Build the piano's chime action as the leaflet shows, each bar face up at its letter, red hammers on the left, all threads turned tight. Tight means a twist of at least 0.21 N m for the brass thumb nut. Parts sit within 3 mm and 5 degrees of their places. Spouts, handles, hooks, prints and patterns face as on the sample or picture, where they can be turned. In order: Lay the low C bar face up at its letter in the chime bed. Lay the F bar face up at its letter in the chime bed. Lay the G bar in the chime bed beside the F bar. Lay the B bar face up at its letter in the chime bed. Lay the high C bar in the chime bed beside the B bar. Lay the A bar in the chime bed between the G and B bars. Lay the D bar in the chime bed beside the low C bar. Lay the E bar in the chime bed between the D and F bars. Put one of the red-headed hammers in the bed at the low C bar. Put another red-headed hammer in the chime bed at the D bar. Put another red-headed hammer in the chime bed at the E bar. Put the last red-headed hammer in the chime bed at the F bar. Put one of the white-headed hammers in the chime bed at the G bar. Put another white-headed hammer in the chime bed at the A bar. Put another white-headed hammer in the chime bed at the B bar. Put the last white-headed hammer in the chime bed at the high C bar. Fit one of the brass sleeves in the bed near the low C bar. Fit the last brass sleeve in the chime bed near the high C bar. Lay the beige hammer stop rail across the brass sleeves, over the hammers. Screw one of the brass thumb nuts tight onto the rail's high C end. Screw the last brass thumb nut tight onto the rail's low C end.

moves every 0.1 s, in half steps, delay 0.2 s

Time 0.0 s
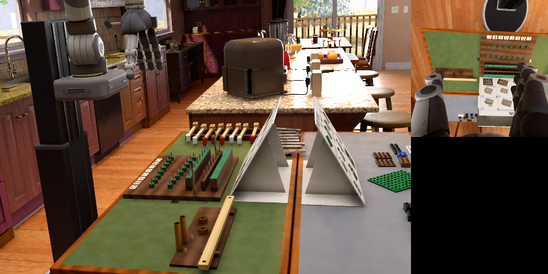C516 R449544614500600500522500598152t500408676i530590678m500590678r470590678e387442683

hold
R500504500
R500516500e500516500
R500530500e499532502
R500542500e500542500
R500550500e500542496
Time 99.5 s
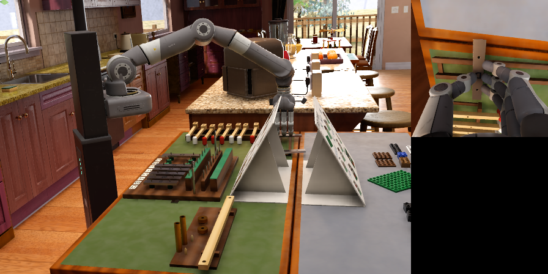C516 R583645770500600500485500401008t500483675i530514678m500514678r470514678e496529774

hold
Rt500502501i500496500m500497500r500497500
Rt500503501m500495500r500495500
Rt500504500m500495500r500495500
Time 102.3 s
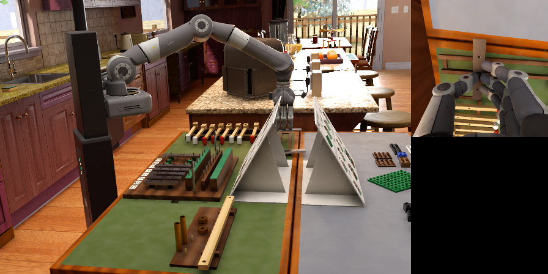C516 R582637770500600500485500401003t500486676i530512678m500512678r470512678e494525774

R428462510500466500500
R423470510500464500500
R424478508499464502500
R425480506499462502500
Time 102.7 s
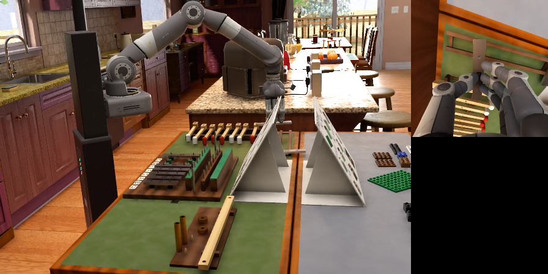C516 R570629772501600500506500400003t500486676i530512678m500512678r470512678e486510774

R428482505499462502500
R428484501499464502500
R430486497501464503500
R434486495501464503500
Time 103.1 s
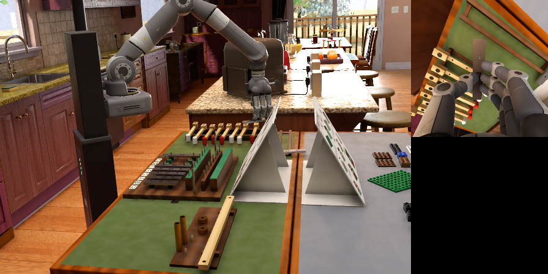C516 R551624773501600500538499407003t500486676i530512678m500512678r470512678e473494771

R435488493499464502500
R435488493499462502500
R437488490499462502500
R439490486500464500500
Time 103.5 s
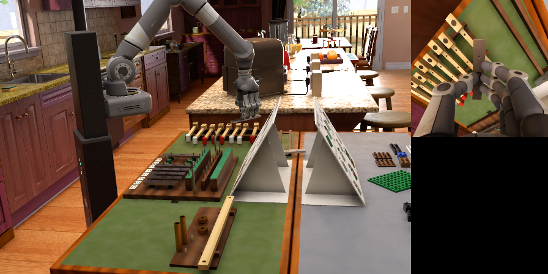C516 R539622772500600500559499420003t500486676i530512678m500512678r470512678e466487769

R440490484502464501500
R441490483501462503500
R445490480499464502500
R445492480499464502500
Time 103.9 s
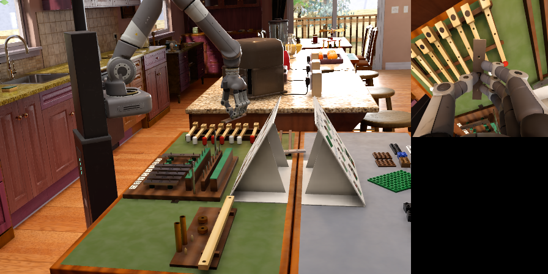C516 R523620769500600500582500443003t500486676i530512678m500512678r470512678e455479763

R445492476499464502500
R448492473500462500500
R449492472500464500500
R450494470499464502500
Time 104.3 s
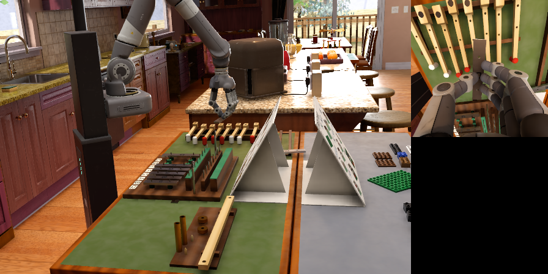C516 R513618764501600500594499465003t500486676i530512678m500512678r470512678e449475759

R451494468501464503500
R453494465501462503500
R455494461500462500500
R457494462500464500500
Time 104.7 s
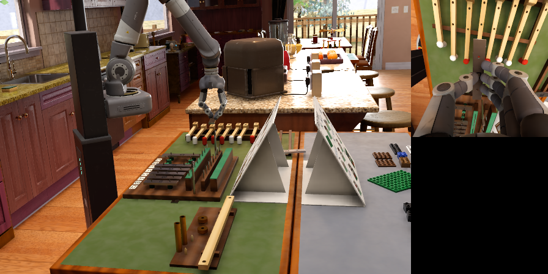C516 R502617757500600500600500492003t500486676i530512678m500512678r470512678e441471755

R458494460499464502500
R460496457499464502500
R462498453499464502500
R461498451500462500500
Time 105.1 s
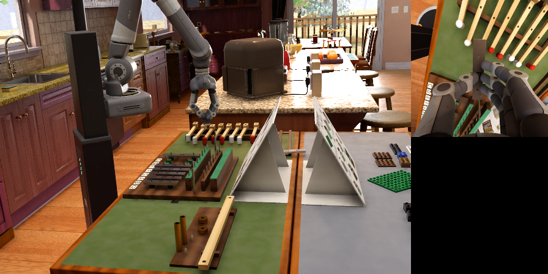C516 R492616749500600500598500521003t500486676i530512678m500512678r470512678e433469751

R465498448500462500500
R466496446499464502500
R467498445499464502500
R470500444498462499500
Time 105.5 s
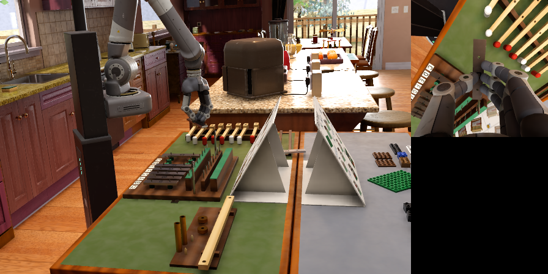C516 R484615738500600501588499548003t500486676i530512678m500512678r470512678e426467749

R469502441498462499500
R470502439499462502500
R475502435499462502500
R476504433499462502500
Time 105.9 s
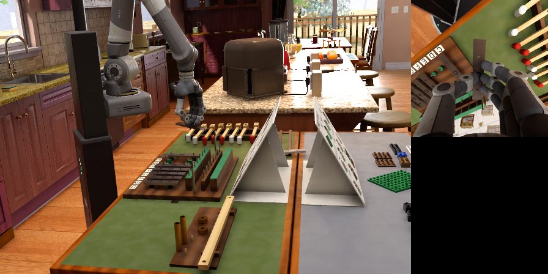C516 R476615723500600501568499573003t500486676i530512678m500512678r470512678e423467746

R477508432497464501500
R478512430498464499500
R479518426500462500500
R479526426499464502500
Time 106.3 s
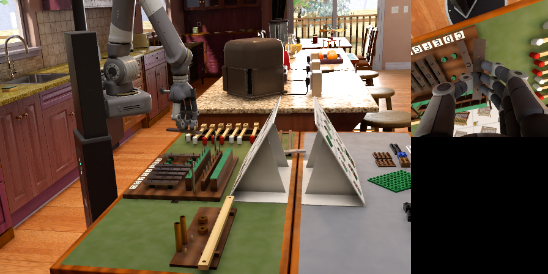C516 R472617710500600500548500588003t500486676i530512678m500512678r470512678e424467743

R485538437497470501500
R491548451498476499500
R495550472498486499500
R497546489497494501500
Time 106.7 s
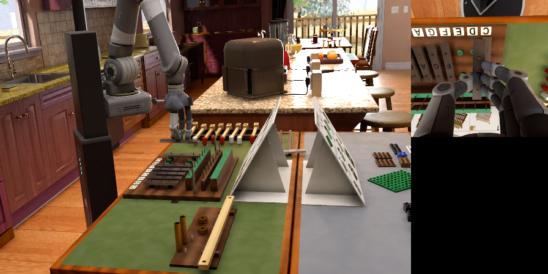C516 R468624696500600500525500597003t500486676i530512678m500512678r470512678e431470734

R499530497
R500516500
R500508500
hold
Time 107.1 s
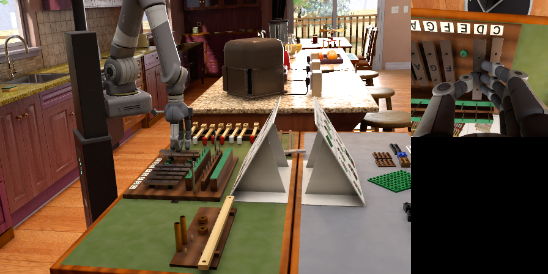C516 R468633693500600500520500598003t500486676i530512678m500512678r470512678e439475725

hold
hold
hold
R500506500501498498500
R500512500
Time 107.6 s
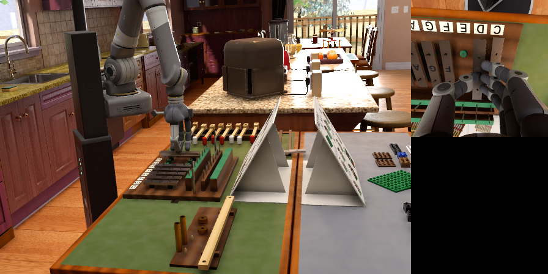C516 R468633693500600499521501598003t500486676i530512678m500512678r470512678e440475725

R500516500
R499516502
R500516500
R500518500
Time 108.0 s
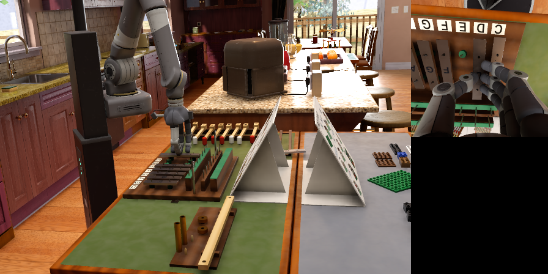C516 R468636693500600500520500598003t500486676i530512678m500512678r470512678e441476723

R500514500
R500508500
R500504500
hold
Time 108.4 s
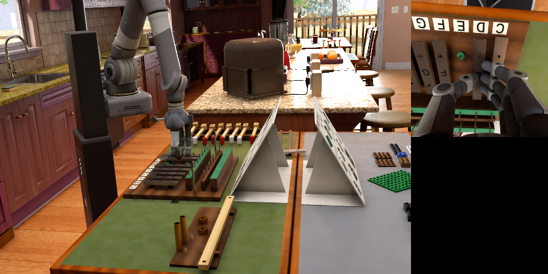C516 R468640693500600500520500598003t500486676i530512678m500512678r470512678e443478720

hold
Rt500513494i500494497m500493497r500493497
Rt500506496i500498498m500498498r500498498
Rt500498499i500504499m500504499r500504499
Rt500495500i500505500m500505500r500505500
Rt500493501i500505501m500506501r500506501
Rt500495501m500503501r500503501
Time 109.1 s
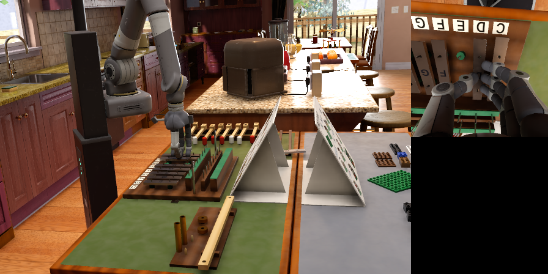C516 R468640693501600500520500598005t500486675i530514677m500514677r470513677e444479720

Rt500498500m500501500r500501500
R500498500
R500492500
R499480502
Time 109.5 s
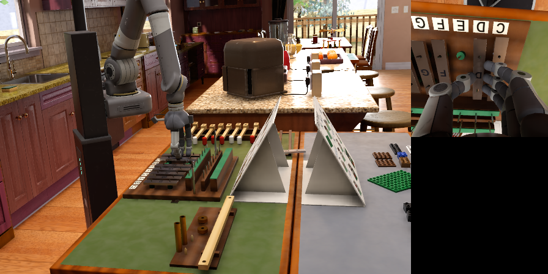C516 R468640693501600500520500598014t500480676i530517678m500517678r470517678e444478720

R506460506499504502500
R517436510497510501500
R532426516497518501500
R545426523496528500500
